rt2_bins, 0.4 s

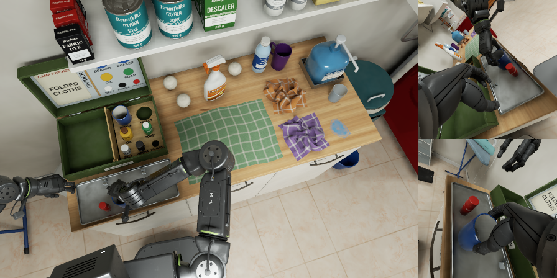R 367 71 977, 0 0 -100, 55 84 0, 60, tips 13 3 105, 20 76 106, 5 76 105, -8 33 52, -17 33 47. L 396 248 1062, 0 0 -100, -21 98 0, 42, tips 13 -12 105, 20 -66 105, 5 -66 105, -9 -34 55, -18 -33 50. Base. Camera 117 -214 2077, 36 -7 -93, -17 -98 1

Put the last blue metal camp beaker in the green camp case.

0 128 127 137 128 128 128 111 128 128 128 128 128 128 128 128 128 127 129 125 128 129 126 127 127 127 128 128 128 124 128 128 128 128 128 128 128 128 128 128 128 128 128 128 128 128 128 128
